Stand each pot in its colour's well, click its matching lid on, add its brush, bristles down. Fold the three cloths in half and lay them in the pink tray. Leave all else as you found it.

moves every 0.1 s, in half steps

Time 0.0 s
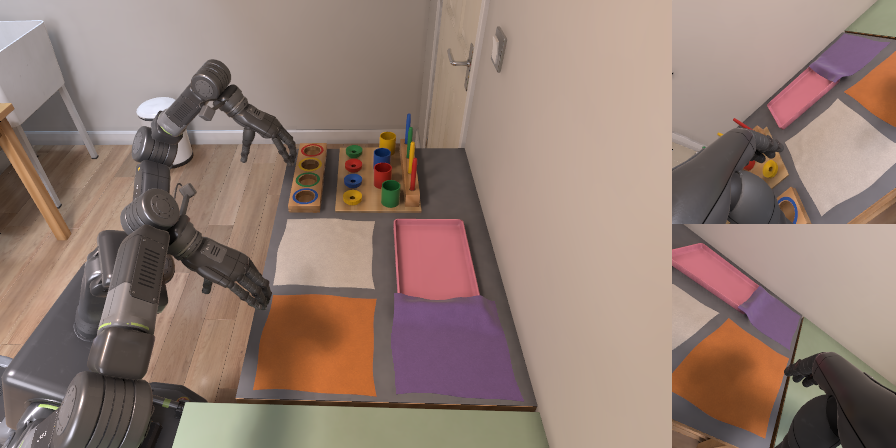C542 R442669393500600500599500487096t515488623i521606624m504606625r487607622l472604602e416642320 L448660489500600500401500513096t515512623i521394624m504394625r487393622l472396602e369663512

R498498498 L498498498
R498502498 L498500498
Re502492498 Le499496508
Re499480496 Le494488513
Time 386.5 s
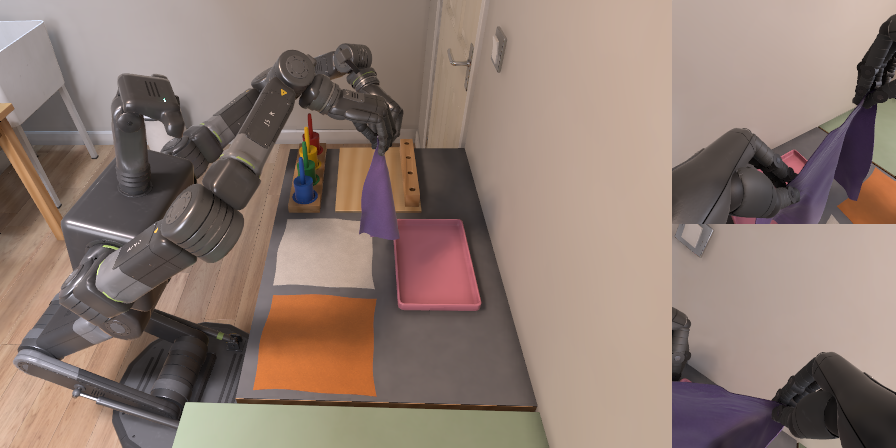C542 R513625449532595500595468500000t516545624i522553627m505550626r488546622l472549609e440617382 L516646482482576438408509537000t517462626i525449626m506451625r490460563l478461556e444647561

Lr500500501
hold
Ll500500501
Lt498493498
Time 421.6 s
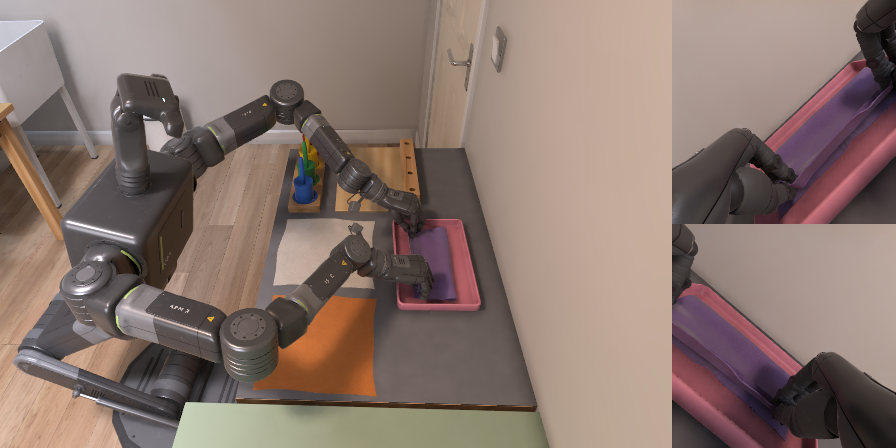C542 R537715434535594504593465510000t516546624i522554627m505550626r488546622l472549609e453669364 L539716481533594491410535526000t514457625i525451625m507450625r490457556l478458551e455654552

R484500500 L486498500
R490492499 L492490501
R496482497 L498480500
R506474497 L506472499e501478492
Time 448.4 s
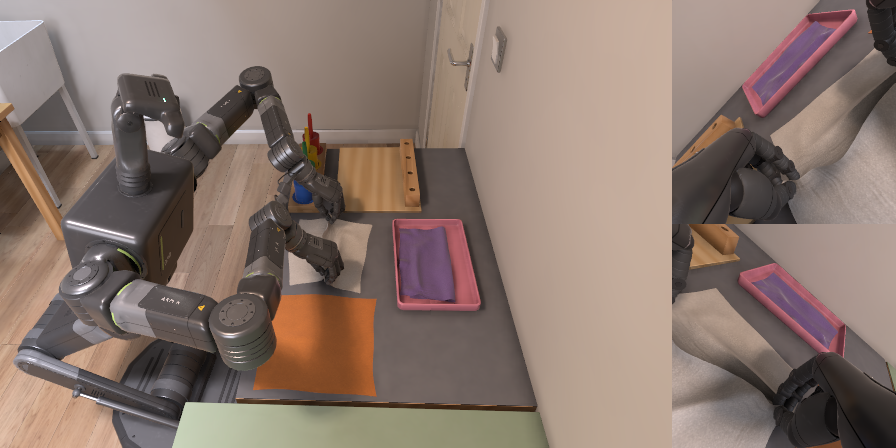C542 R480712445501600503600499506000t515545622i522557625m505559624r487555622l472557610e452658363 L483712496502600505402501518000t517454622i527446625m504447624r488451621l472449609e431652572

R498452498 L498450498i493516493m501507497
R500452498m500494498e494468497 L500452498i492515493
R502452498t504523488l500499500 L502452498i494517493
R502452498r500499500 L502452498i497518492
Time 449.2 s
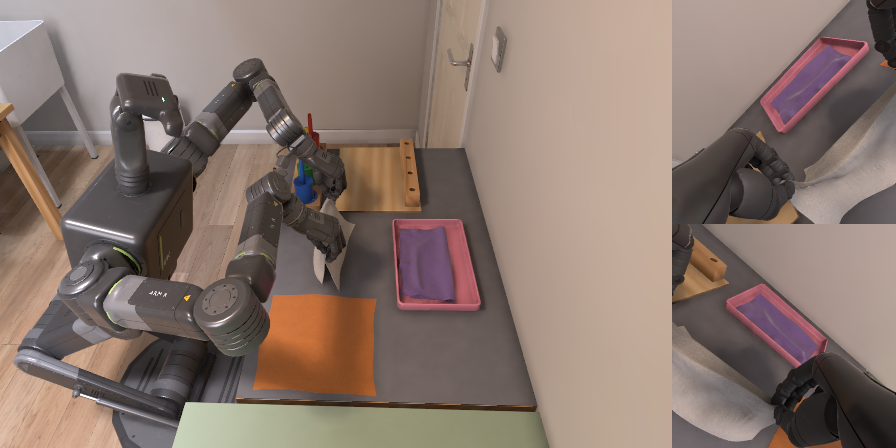C542 R483693445501600503600499506000t515545621i523556625m504559624r487554622l472556610e450647362 L485693496502600505402501518000t517454622i521443626m504447625r488451621l472449609e430646571

R523468491 L523466493e505480491
R530472490499498496500 L530470490496500497500
R534476489499498494500 L534478489496500497500m500507496
R536480485 L536482487497500495500
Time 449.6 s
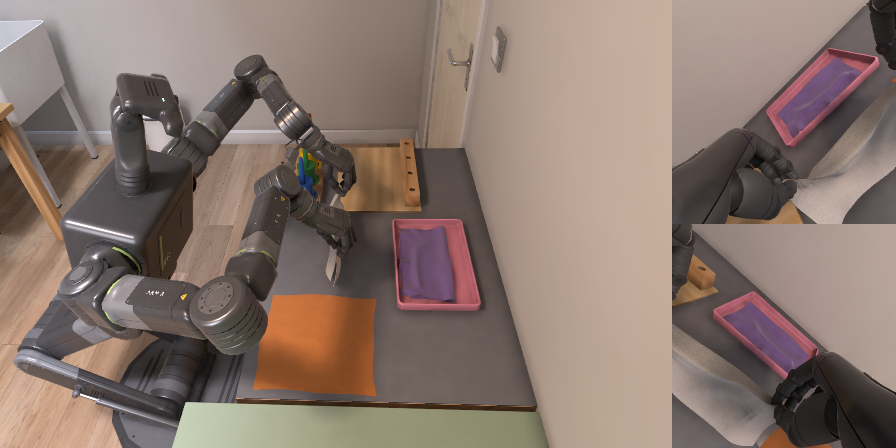C542 R490688443504600502600496507000t515545621i523556625m504559624r487554622l472556610e449645361 L492688494504600502402503518000t518454622i525444626m504448625r488452621l472449609e432642569

R537484483499500496500e497494495 L538484485497500495500
R537490481e497496495 L537488481
R537494479498500498500 L537494479
R540496477 L538496477
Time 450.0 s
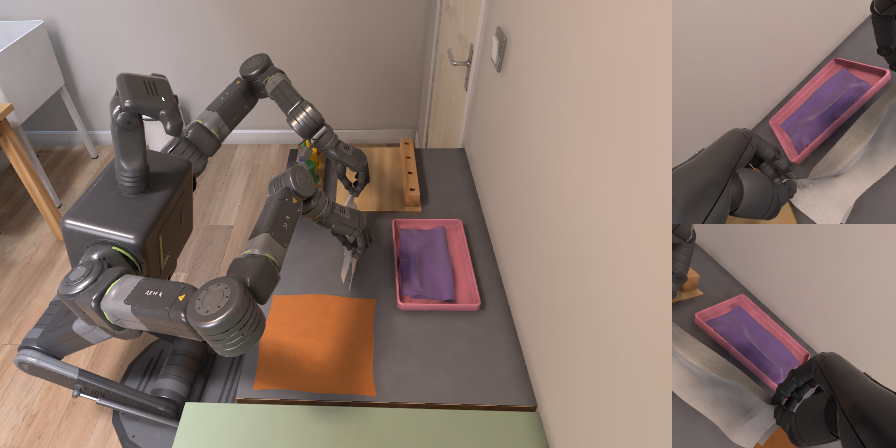C542 R497686439505600501600495507000t515545621i523556625m504559624r487554622l472556610e448645360 L500686490505600501402505518000t518454622i525444626m504448624r488452621l472449609e437640565

R540498477 L538498477
R540498477 L540496477
R538498477 L540496477e526488471
R533498478 L533498480e522488473
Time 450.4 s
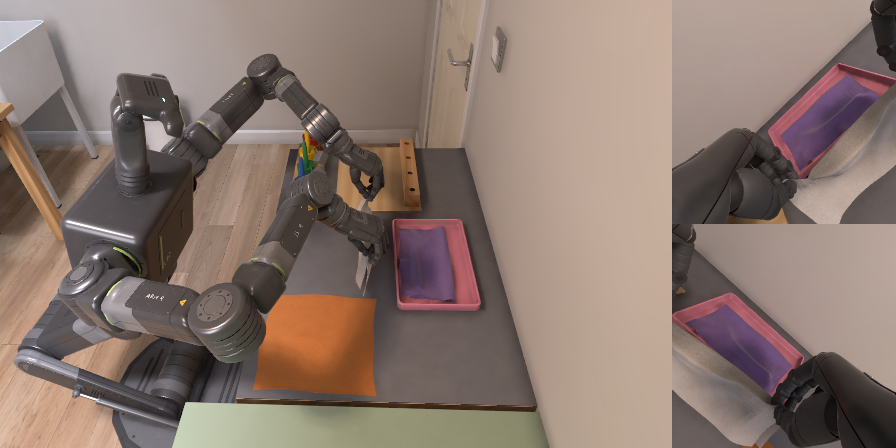C542 R506686435505600500600495507000t515545621i523556625m504559624r487554622l472556610e448647359 L509686486505600501402505518000t518454622i525444626m504448624r488452621l472449609e443638559

R527498484 L525496483
R516496488 L516498488
hold
hold
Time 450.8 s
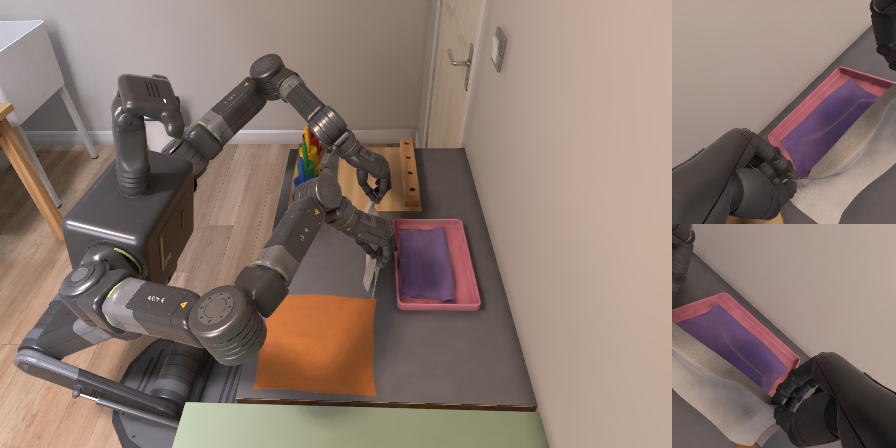C542 R511686432505600500600495507000t515545621i523556625m504559624r487554622l472556610e448648358 L513686484505600501402505518000t518454622i525444626m504448624r488452621l472449609e445637556

hold
hold
hold
hold
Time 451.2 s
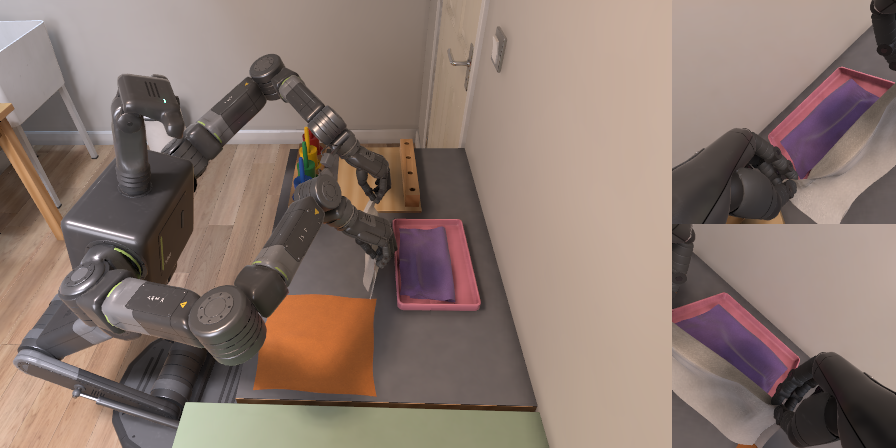C542 R510686432505600500600495507000t515545621i523556625m504559624r487554622l472556610e448648358 L513686484505600501402505518000t518454622i525444626m504448624r488452621l472449609e445637556

hold
hold
hold
L498496498
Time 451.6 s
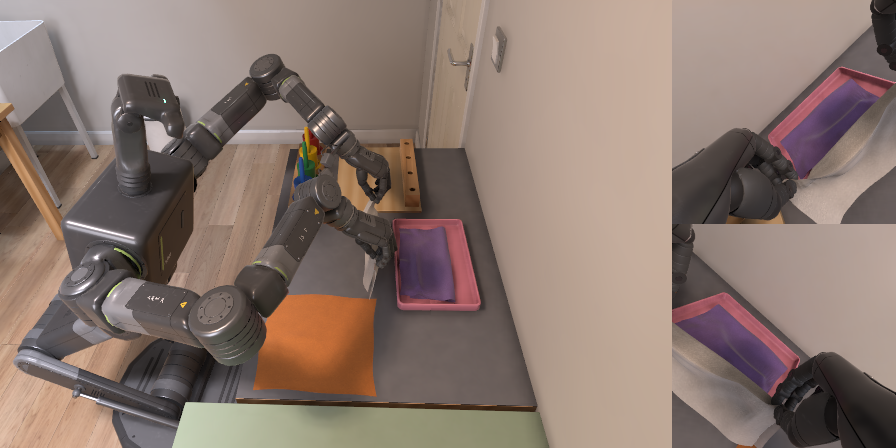C542 R510686432505600500600495507000t515545621i523556625m504559624r487554622l472556610e448648358 L513686484505600501402505518000t518454622i525444626m504448624r488452621l472449609e445637556

hold
hold
hold
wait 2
R500498498 L498498500
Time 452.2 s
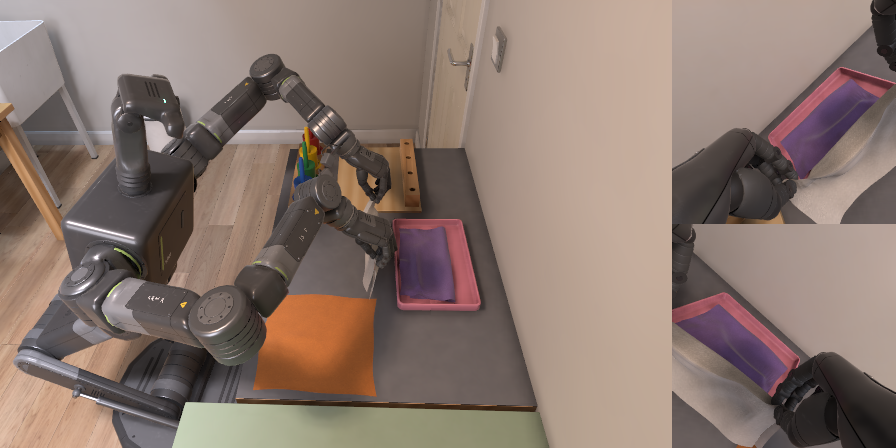C542 R510686432505600500600495507000t515545621i523556625m504559624r487554622l472556610e448648358 L513686484505600501402505518000t518454622i525444626m504448624r488452621l472449609e445637556

R504502499 L504502501
R510506499 L512506502498500500500
R520512499500500498500 L522512503
R529516498e507508511 L528516504498500498500
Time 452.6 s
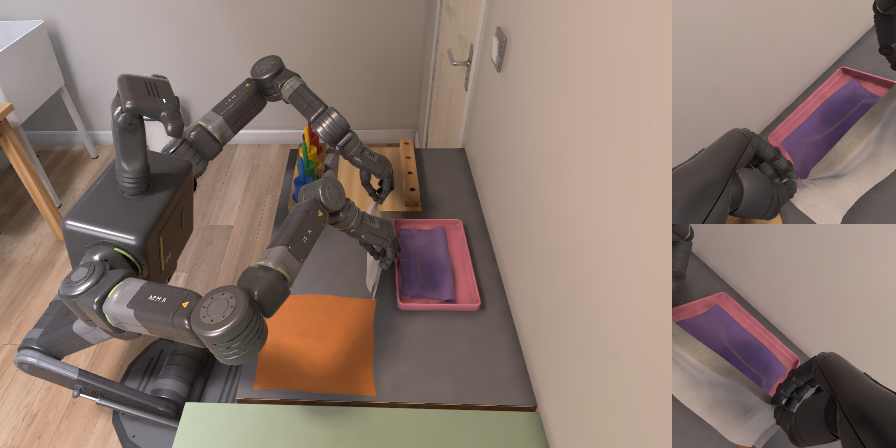C542 R513688432506600500600494507000t515545621i523556625m504559624r487554622l472556610e449649359 L516688484505600500402505518000t518454622i525444626m504448624r488452621l472449609e446638556

R531518498500500498500e507510511 L530518504
R531516496e507512511 L530516504498500498500
R531518496501500496500e509516511 L532516502
R533516497e508514513 L532514500499500496500
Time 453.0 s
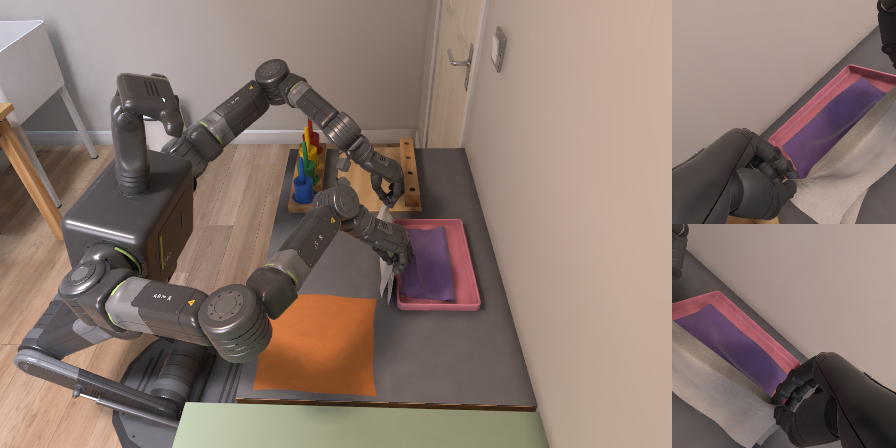C542 R521692432507600501599493508000t515546621i523556625m504559624r487554622l472556610e450651362 L523692485506600499402506518000t518454622i525444626m504448624r488452621l472449609e449640554

R533516497 L530516500
R533514497501500496500 L532514500499500496500
R531516496 L533516498
R531516496501500496500 L533514498501498496500
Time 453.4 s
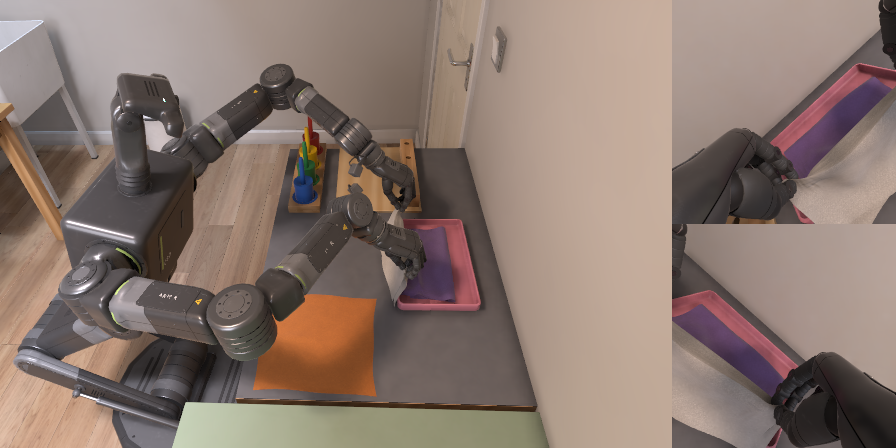C542 R528696432509600501599491508000t515546621i523556625m504559624r487554622l472556610e452654365 L530696485508600498402508518000t518454622i525444626m504448624r488452621l472449609e452643552

R533514497 L531514496
R531516496501500496500 L531516498501500496500
R531516496 L533516498499500496500
R531518494501502496500 L531516498499500496500
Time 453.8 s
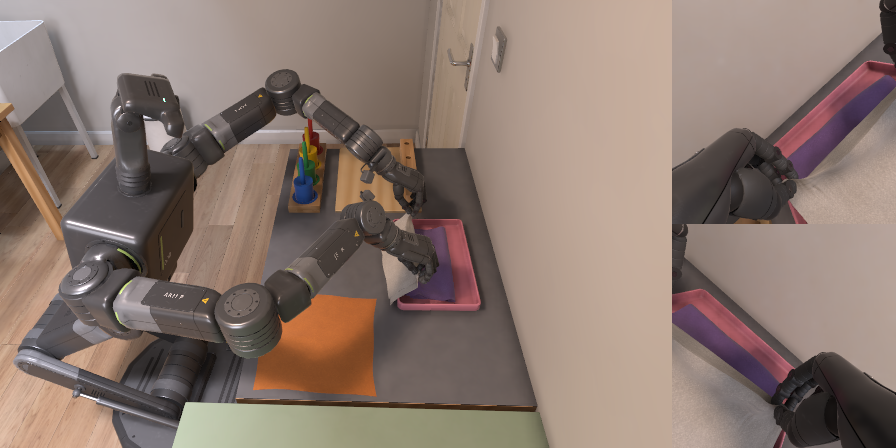C542 R535700432511599501599489508000t515546621i523556625m504559624r487554622l472556610e454658368 L538700485510599498402511517000t518454622i525444626m504448624r488452621l472449609e455645548

R531518496501502496500 L531516498e517510480
R531518496501500496500e507512521 L531518498501500496500e517508478
R531516496501500496500 L531516496
R531514496501500496500 L531516498501500496500
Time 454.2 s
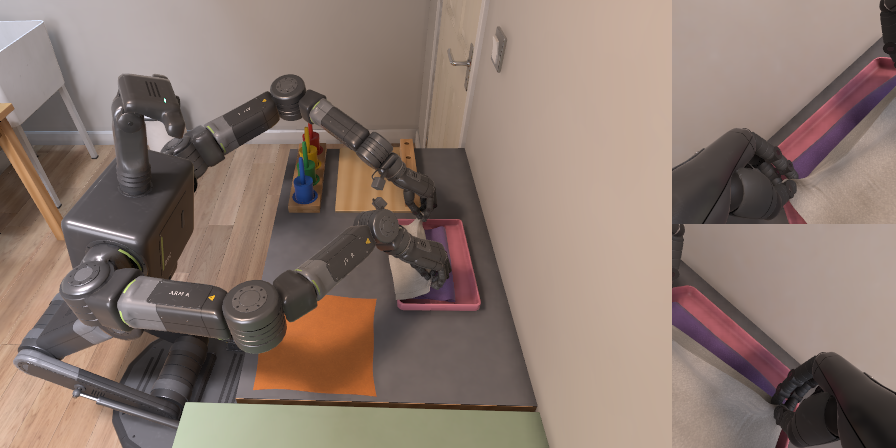C542 R543704431513599502599487507000t515546621i523556625m504559624r487554622l472556610e455660372 L545704484512599498402513518000t518454622i525444626m504448624r488452621l472449609e458647544

R529518496499500496500 L531518498499500496500
R529518496501500496500 L531520498499500496500
R529518496501500494500 L529520498501500496500
R529520496 L529518496501500494500
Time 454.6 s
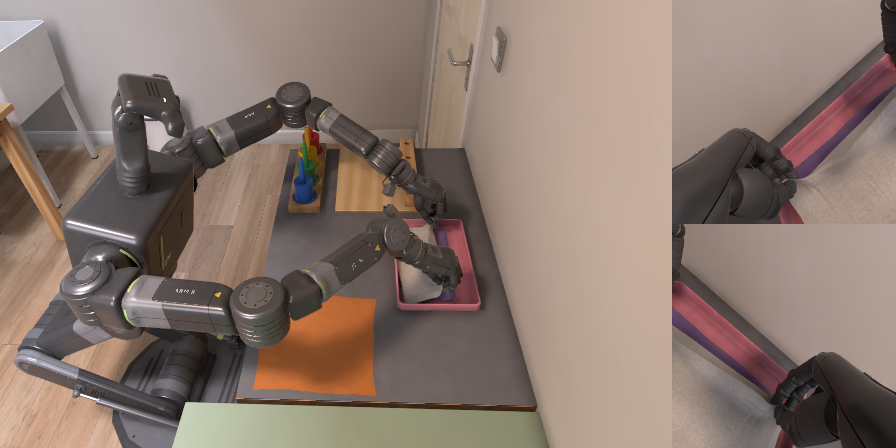C542 R549708431515599502599485508000t515546621i523556625m504559624r487554622l472556610e456664377 L551708484514599497403515518000t518454622i525444626m504448624r488452621l472449609e461651541

R523516497501500496500 L523514497
R516510498501500496500 L516510498499500496500
R506504497 L506504499
hold
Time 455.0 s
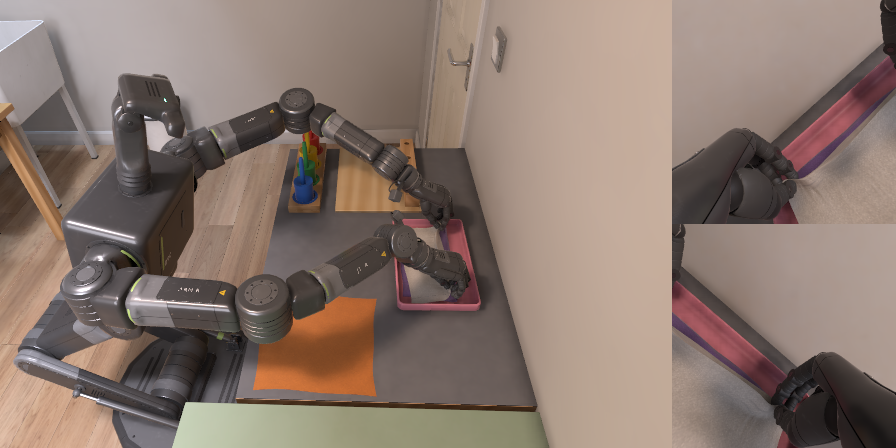C542 R554712431517599502598483508000t515546621i523556625m504559624r487554622l472556610e457666381 L556712484517599497403517518000t518454622i525444626m504448624r488452621l472449609e463654538

hold
L498496500
R498498498
R500498498500502498500 L504500499500500498500
R502500498501500496500 L508500499501500496500
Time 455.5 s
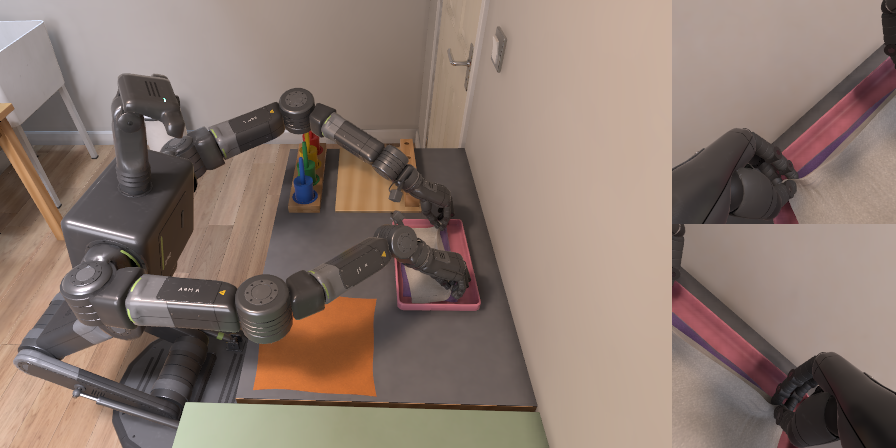C542 R554712431518598502598482507000t515546621i523556625m504559624r487554622l472556610e457666381 L557712484518598497403518518000t518454622i525444626m504448624r488452621l472449609e463654538

R502502498501500494500 L508500499501500496500
R502502498501500494500 L508502497499500496500
R502500498501500494500 L508502497499498494500e506502489
R502500498m500494498 L508500499t501476487
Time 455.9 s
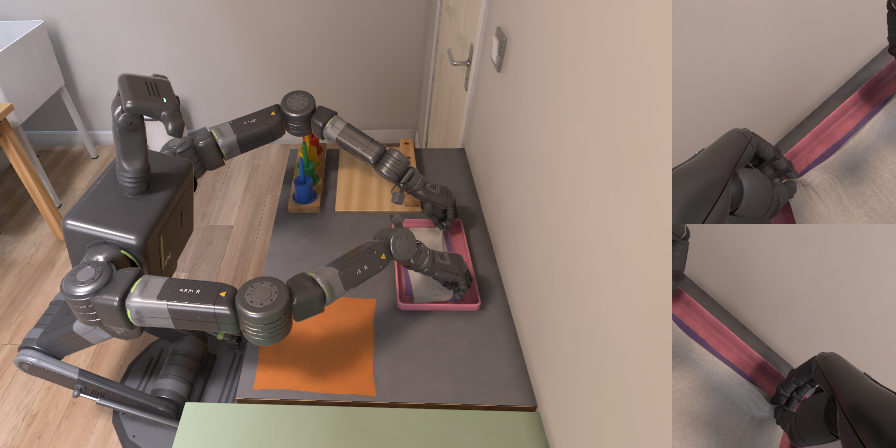C542 R556713431521598502597478508000t515546621i523556625m504559624r487554622l472556610e457667380 L560713484521598496404521517000t518454622i525444626m504448624r488452621l472449609e464655537

R502500498t503514494i497490496m500496499r500503500l500502500 L506498499501500496500t500485492i496513494m500502498r500496500l500497500
R502498498500500498500t501500500i498497499m500499500r500505500l500504500 L504500499t498498499i496506497m500499500r500494500l500495500
R504494499t500484503i498508500m500507501r500511500l500510500 L504494499498500498500t497514502i498496499m500490501r500488501l499488500
R506490497499500496500t501488503i499503500m500501501r500504500l501505500 L506488499499500496500t497511502i497500499m500495501r500494500l500494500
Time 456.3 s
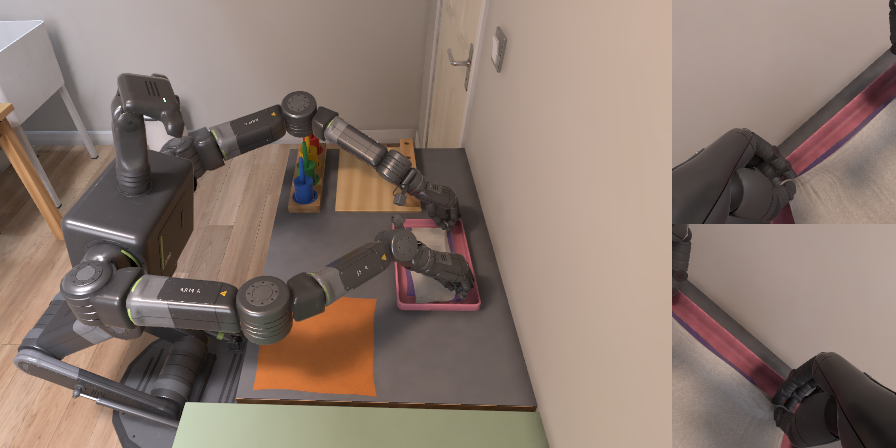C542 R557713431523597502597477507002t515542622i522558625m504560625r487559622l472561610e457668381 L561713484523597496404523517000t517457623i522443625m504444625r488445622l472443609e464655536

R506482499501500494500t501484502i499509500m500506500r500507500l501507500 L506482499t498516502i498494500m500491501r500492500l500492500
R502478500501500494500t500495500i500503500m500501500r500502500l500502500 L504476499501500496500t499506501i499497500m500498500r500497500l501497500
R498470498t500492500i500507500m500507500r500507500l500507500 L500470498t500507500i500492500m500493500r500492500l501492500
R496466499t500498500i500502500m500502500r500502500l500503500 L494468497t501501500i501498500m500498500r500497500l501497500
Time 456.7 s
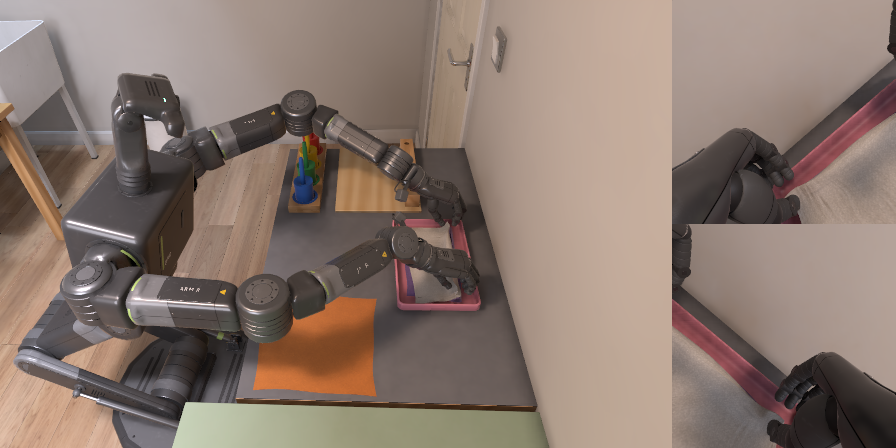C542 R558709431526597502596474508022t515528624i521565625m504565625r487566622l472567610e457666381 L563708484525597496405525517018t515470624i521437625m504437625r488437622l472435609e464654536

R490462501499500504500t500493500i500507500m500507500r500507500l500507500 L488464498500500502500t500506500i500493500m500493500r500493500l500493500
R484466500499500508500t500491500i500509500m500509500r500509500l500509500 L486464498501500506500t500510500i500490500m500490500r500490500l500490500
R488476500 L490474499t500511500i500489500m500489500r500490500l500489500
Rr500505500 L494490497m500493500r500493500
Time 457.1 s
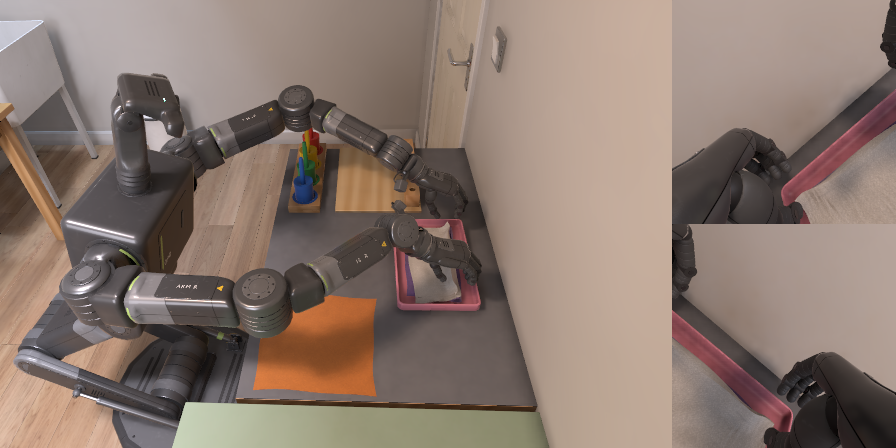C542 R557703431523597502597477508038t515520624i521574625m504573625r487574622l472576610e457663381 L561702484523597496404523517034t515478624i521428625m504428625r488428622l472426609e463651537

hold
R496498497
Re500494502
L496496499
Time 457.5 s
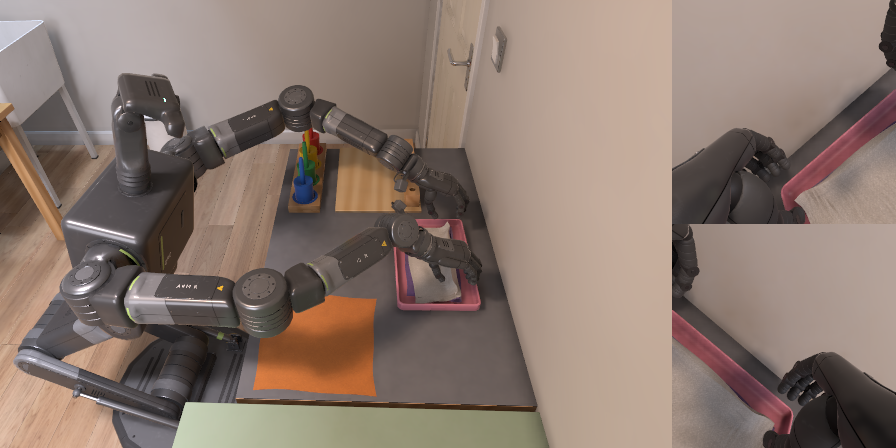C542 R556703431522597502597477508043t515518624i521576625m504576625r487577622l472578610e457662381 L561702484522597496404523517044t515483624i521424625m504424625r488423622l473421609e463651537

hold
hold
Lt500503501i499496501m500505498r500501500
Lt500512502i498486502m501520487r500514494l501506499
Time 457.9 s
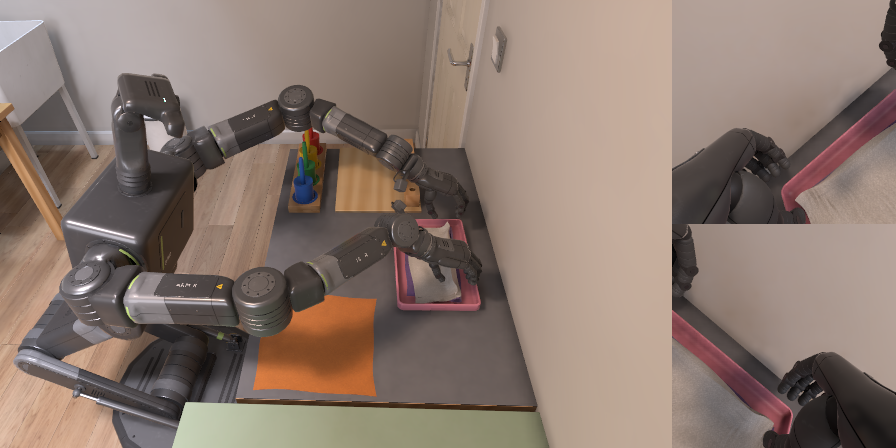C542 R556702431523597502597477508043t515518624i521576625m504576625r487577622l472578610e457662381 L561702484522597496404523517046t515485625i520421626m504427624r488424622l473421609e463651537

Lt500522500i496477500m501528471r501530478l504525491
Lt500524498i495478498m502525458r502532458l507539470
Lt500517497i496485497m501512465r503519456l505530456
Lt500509498r501507472
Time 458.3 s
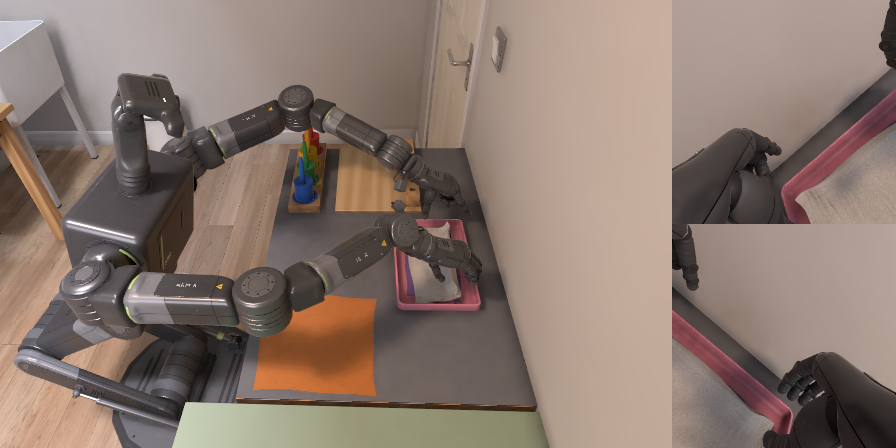C542 R556702431523597502597477508043t515518624i521576625m504576625r487577622l472578610e457662381 L561702484522597496404523517068t515509624i516397625m506456582r490459580l479461579e463651537

Lm500500493r500501490l500500481
Lr500500498
Lr500500498
Lr500500498l500500499
Lr500500498l500500499
Lr500500498
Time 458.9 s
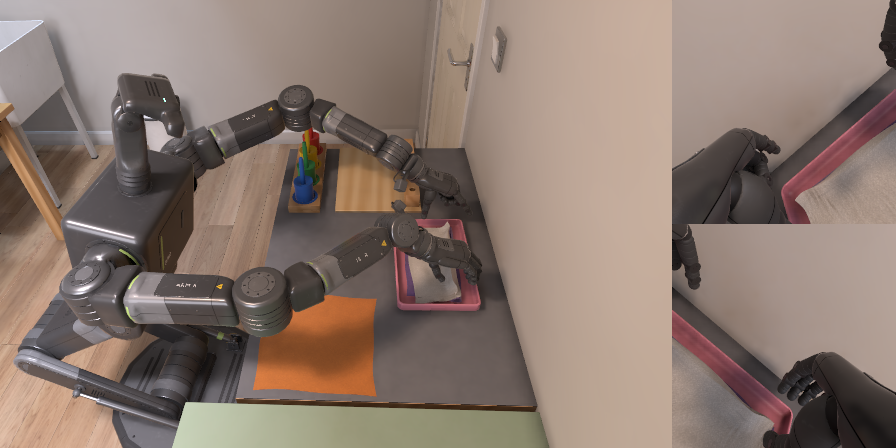C542 R556702431523597502597477508043t515518624i521576625m504576625r487577622l472578610e457662381 L561702484522597496404523517072t515512623i515394624m506456575r490460568l479461560e463651537

hold
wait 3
L492502501501496506500t500497501i500503501
L485506504500492512500i500505502
L481506503502490514500t500496501
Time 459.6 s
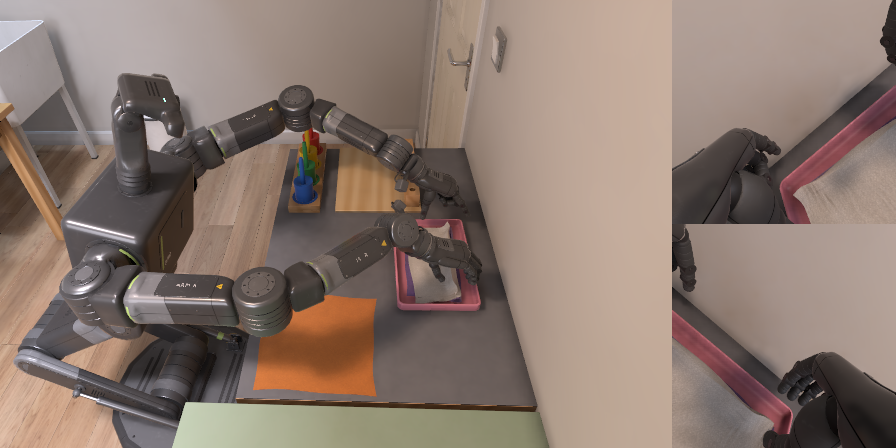C542 R556702431523597502597477508043t515518624i521576625m504576625r487577622l472578610e457662381 L560703484519598497403520515070t515511623i515396624m506456575r490460567l479461560e463651536

L481506503502490514500t500497501i500508502r500499499
L483508504502490514500t500487503i500517503m501501497r500500498l500500498e506496485
L483510504502490512500t500495500i500502500m500501500r500500499l501500500e506494485
L486512502503494510500i500498498
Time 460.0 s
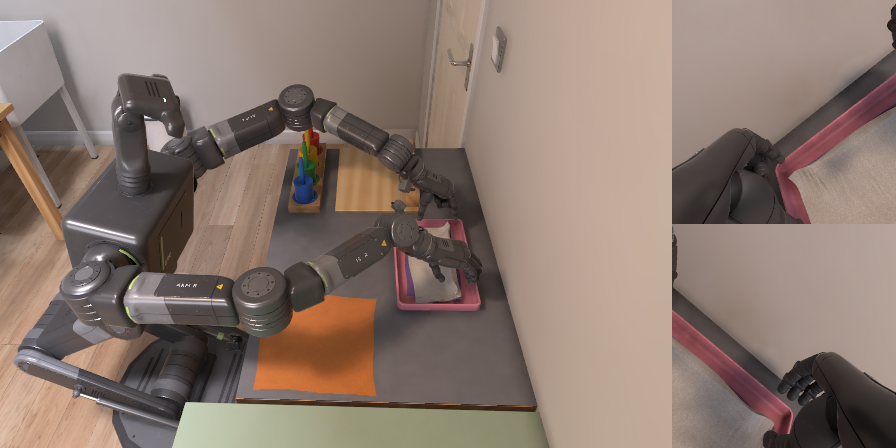C542 R556702431523597502597477508043t515518624i521576625m504576625r487577622l472578610e457662381 L556705486509600499401509508054t515502626i515410627m506456573r490460566l478461559e464649535

L490516503501498510500i500496498m500500501r500500501l500500501
L494518503501500510500t500499499i500501499
L494518503501500508500t500493501i500507501m500500499r500500499
L494516499t500498500i500501500m500499500r500499500
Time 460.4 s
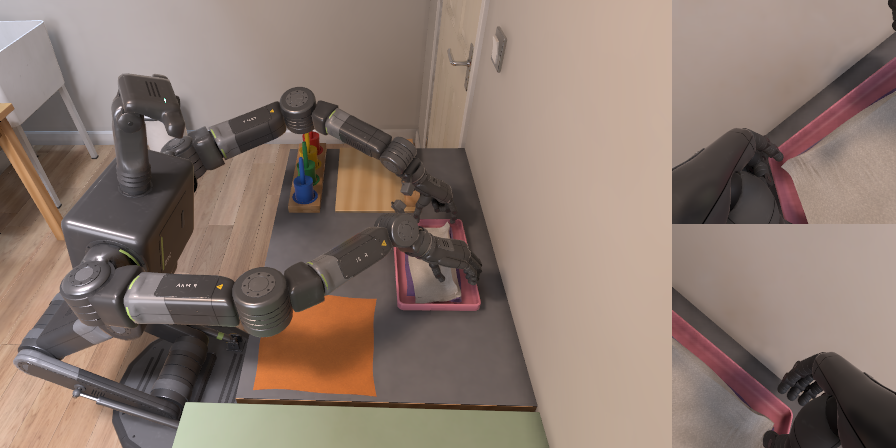C542 R556702431523597502597477508043t515518624i521576625m504576625r487577622l472578610e457662381 L554710487501600500400501506053t515500625i515408626m506457574r490460566l478461560e465651533

L494512499
L496510499
L496510499
hold
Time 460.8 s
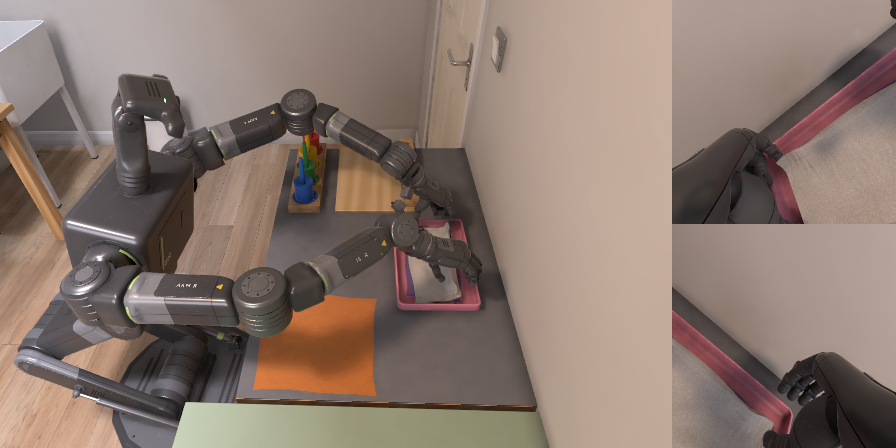C542 R556702431523597502597477508043t515518624i521576625m504576625r487577622l472578610e457662381 L554713487501600500400501506053t515500624i515407625m506456574r490459566l478461560e465652534

Lm500501500
hold
hold
L496504497500500502500t500497500i500503500
L494508497499500504500t500492501i500508501m500500498r500500498l501500499
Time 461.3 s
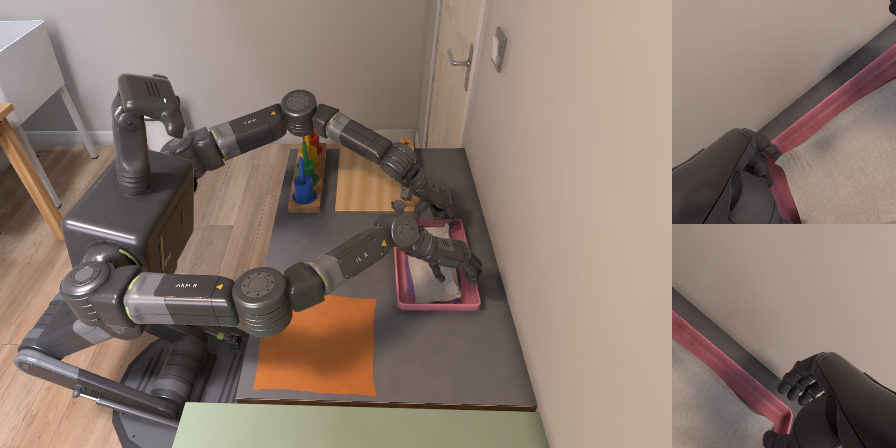C542 R556702431523597502597477508043t515518624i521576625m504576625r487577622l472578610e457662381 L554714487500600500400500506051t515499624i515409625m506457574r490459566l478461560e465653534

L494508497t500498500i500503500m500499500r500501500l501500500
L496504497t500501500i500498500
L496502499m500500501r500500501
L496502499
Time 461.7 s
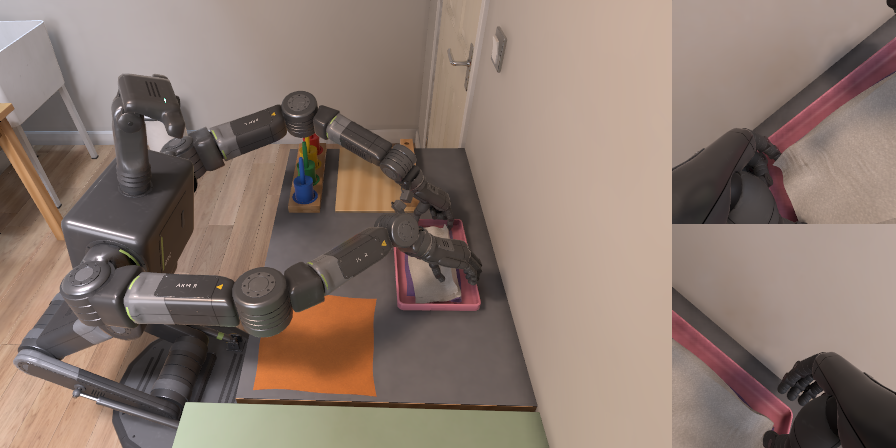C542 R556702431523597502597477508043t515518624i521576625m504576625r487577622l472578610e457662381 L553716486499600500400499506050t515497625i515409626m506456574r490460566l479461559e465653534

hold
Lt500503500i500498500
hold
L496498499t500505500i500497500
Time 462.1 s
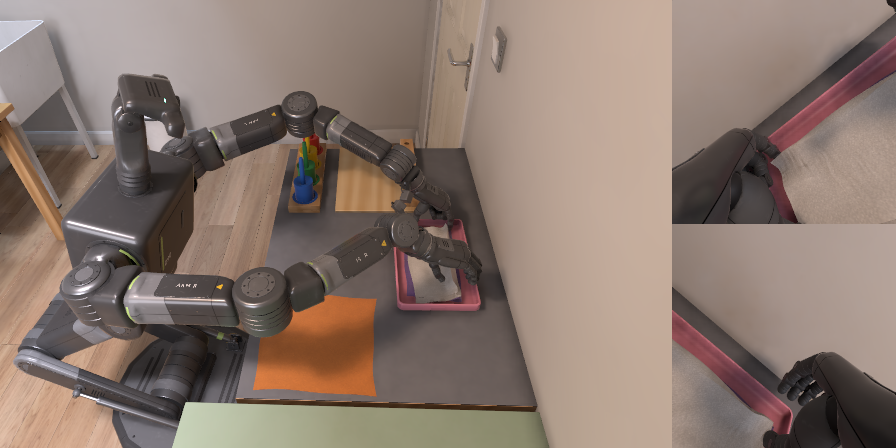C542 R556702431523597502597477508043t515518624i521576625m504576625r487577622l472578610e457662381 L553716486499600500400499506053t515499625i515407626m506456574r490460566l479461560e465654534

L494498499
L494498499t499505499i500498500
L494498499
L494498499t500504499i500498500
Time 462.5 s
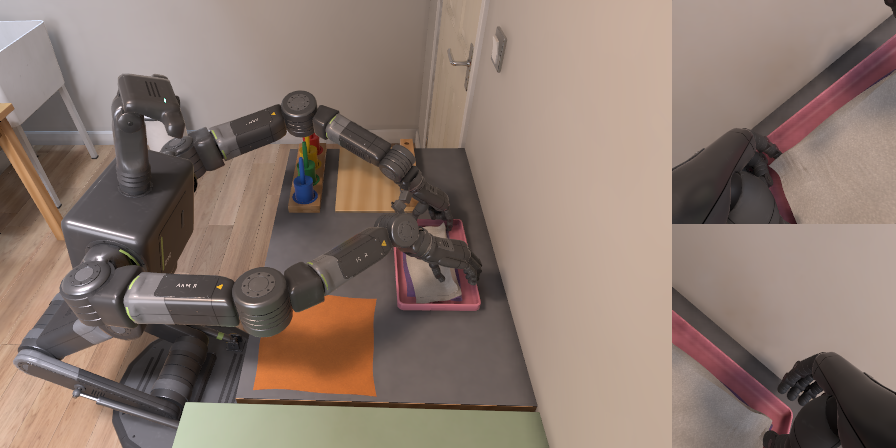C542 R556702431523597502597477508043t515518624i521576625m504576625r487577622l472578610e457662381 L553716486499600500400499506059t515504624i515404626m506456574r490460566l479461560e465654534

L494498499i500498500
L494498499
Lt500501500
hold
Lt500500501
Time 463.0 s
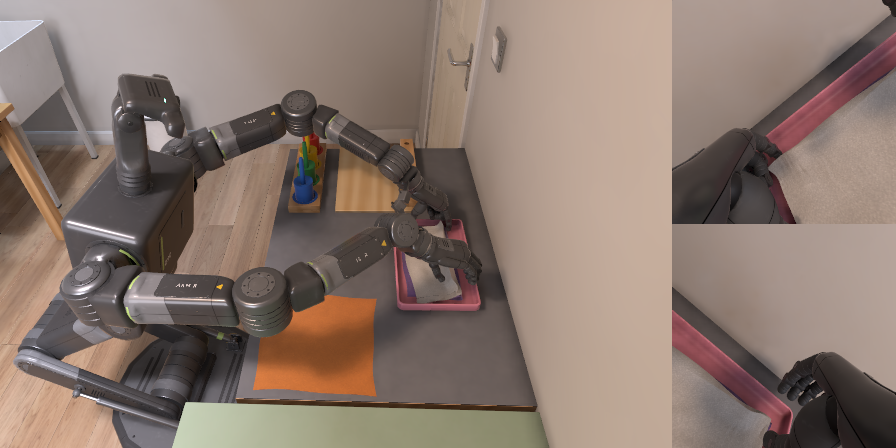C542 R556702431523597502597477508043t515518624i521576625m504576625r487577622l472578610e457662381 L552716487499600500400499506061t515506624i515403626m506456574r490460566l479461560e465653535

Lt500499501
hold
L496496499501500494500t500498500
L494494499500500488500t500499500i500501500
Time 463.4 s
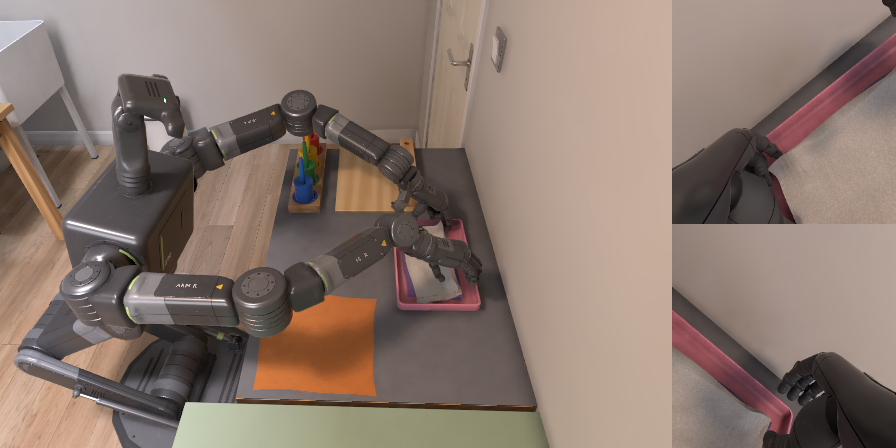C542 R556702431523597502597477508043t515518624i521576625m504576625r487577622l472578610e457662381 L552716487499600500400499506061t515506625i515403626m506456574r490460566l479461560e464653535

L494492499500500486500t500494501i500506501m500500499r500500499l500500499e492494513
L494492499500500486500t500497500i500502500m500500499l499500500e495492509
L496494497499500490500t500490501i500508501m500500498r500500498l500500499
L498498498t500498499i500500499m500500501r500500501l500500501
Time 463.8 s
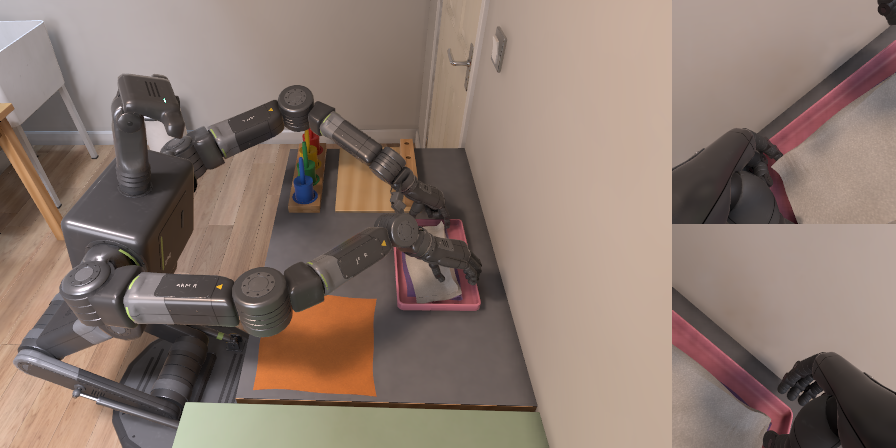C542 R556702431523597502597477508043t515518624i521576625m504576625r487577622l472578610e457662381 L551715487509600499401509506055t515501625i515407626m506456573r490460565l478461559e463651538

L502498498t500495500i500504500m500500501r500500501l501500500
L502498498500500498500t501486501i501512500m500500498r500500498l500500498
Lt501474500i502525499l501500497
L500498498t501478499i501520498m500500497r500500497
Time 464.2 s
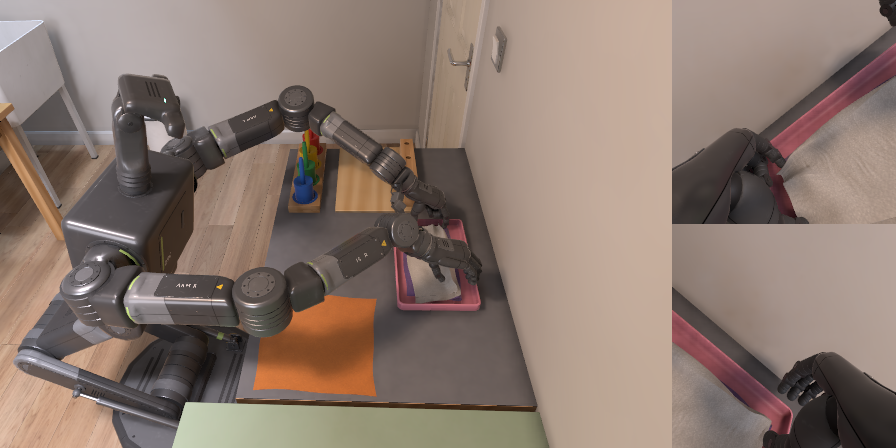C542 R556702431523597502597477508043t515518624i521576625m504576625r487577622l472578610e457662381 L552715487509600499401509506041t515493625i515417626m506456572r490460564l479461558e463652538

L502500498500500498500t501483497i501515497m500500497r500500497l501499497
L502498498501500496500t500489497i500510498m500500497l500500498
L500496498t500498499i500501500m500500499r500500499l501500500
Lt499505501i499494501m500500502r500500502l500500502
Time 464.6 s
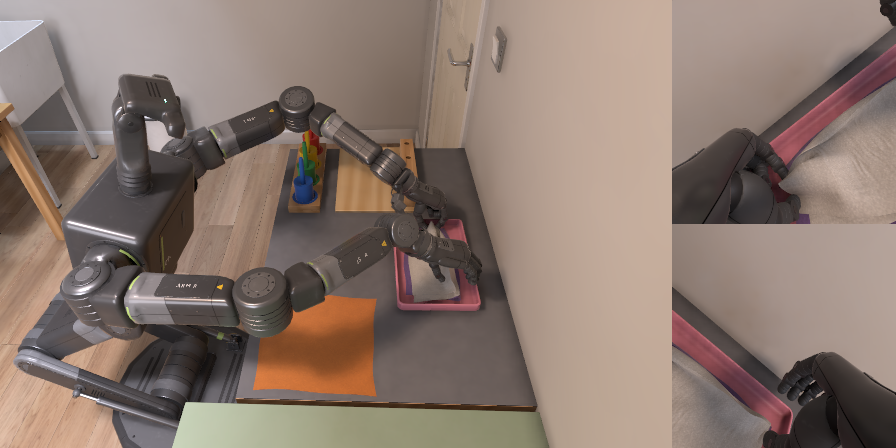C542 R556702431523597502597477508043t515518624i521576625m504576625r487577622l472578610e457662381 L553715487511599500401511506008t516470623i516437624m506456568r490460561l479461555e463652538

L500498498499500504500t499516502i499483502m500499504r500499504l500500504
L500500498501500510500t499507501i499493501
L500502498502500514500t500508500i499492500m500500504r500500502
L498502498500500514500t500511500i499491500r500501501l500500501
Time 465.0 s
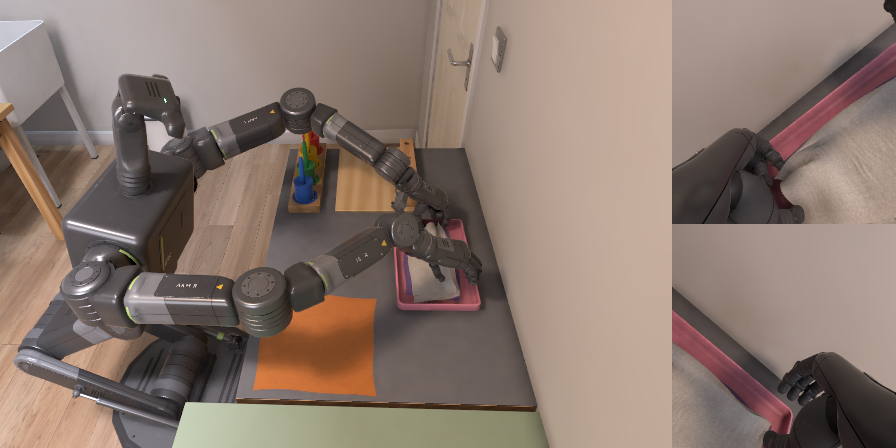C542 R556702431523597502597477508043t515518624i521576625m504576625r487577622l472578610e457662381 L553715487505600500400505506026t515481624i515425625m506456573r490459565l479461559e464652535

L498502498501500510500t500516500i500488500
L498500500501500506500t500515500
L498500500501500504500t500511499
L498500498499500504500t501506499
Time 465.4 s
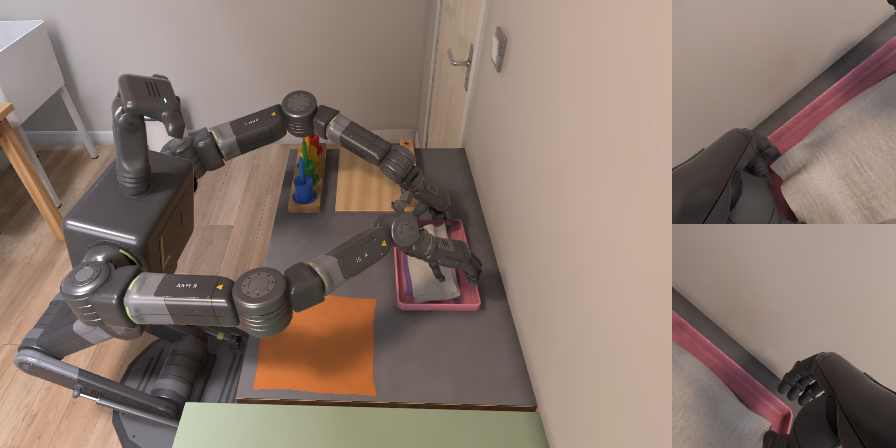C542 R556702431523597502597477508043t515518624i521576625m504576625r487577622l472578610e457662381 L553716487499600500400499506048t515498624i515414625m506456575r491460566l479461559e465653533

hold
Lt500498500i500501500
Lt500491501i500506500m500500499l500500499
Lt500486501i501511500m500500497r500500497l500500497
